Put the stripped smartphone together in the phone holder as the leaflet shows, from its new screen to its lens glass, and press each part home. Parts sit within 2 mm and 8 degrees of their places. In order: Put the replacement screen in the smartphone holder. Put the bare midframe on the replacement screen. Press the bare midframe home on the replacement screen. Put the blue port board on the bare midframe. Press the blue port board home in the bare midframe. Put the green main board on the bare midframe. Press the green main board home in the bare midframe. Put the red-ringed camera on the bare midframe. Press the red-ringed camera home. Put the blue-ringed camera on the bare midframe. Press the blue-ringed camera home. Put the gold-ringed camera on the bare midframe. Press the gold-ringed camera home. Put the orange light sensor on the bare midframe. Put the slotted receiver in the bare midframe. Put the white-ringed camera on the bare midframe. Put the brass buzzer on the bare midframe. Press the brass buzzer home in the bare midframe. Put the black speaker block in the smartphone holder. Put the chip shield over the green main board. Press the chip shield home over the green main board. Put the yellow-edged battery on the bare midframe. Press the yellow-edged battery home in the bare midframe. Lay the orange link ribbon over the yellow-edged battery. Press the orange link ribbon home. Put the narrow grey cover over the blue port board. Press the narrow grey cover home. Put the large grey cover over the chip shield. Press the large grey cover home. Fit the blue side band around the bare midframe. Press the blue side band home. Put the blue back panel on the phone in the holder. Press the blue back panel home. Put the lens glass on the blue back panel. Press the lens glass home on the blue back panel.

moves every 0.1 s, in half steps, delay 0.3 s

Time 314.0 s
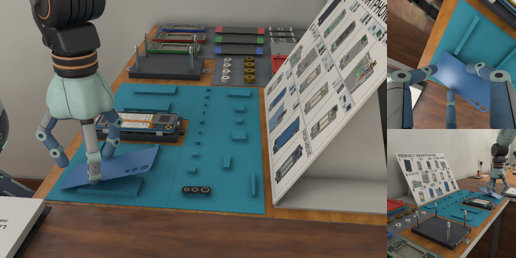C528 R456588390498600500599502487063t500461644i536519645m465519645e418458431

R520492612503498518500
R518500604503500518500
R514508581504500513500
R509512551503500508500
R503510526503500504500
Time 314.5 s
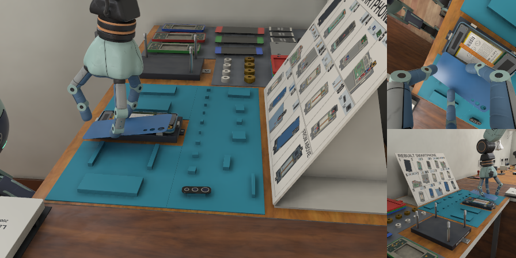C528 R461584419482598501598518488063t500461644i536519645m465519645e419456442

R501506508
hold
R500502500
R500502500
hold
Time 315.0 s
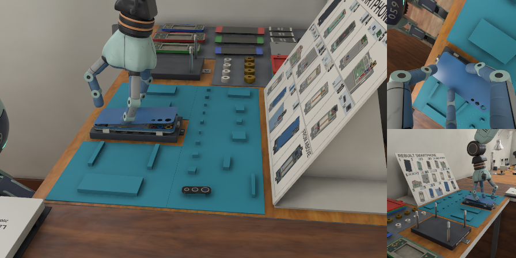C528 R463586432475597503596525489063t500461644i536519645m465519645e424459445

hold
hold
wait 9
R500500500501500504500
R502502500501500508500
R502504500
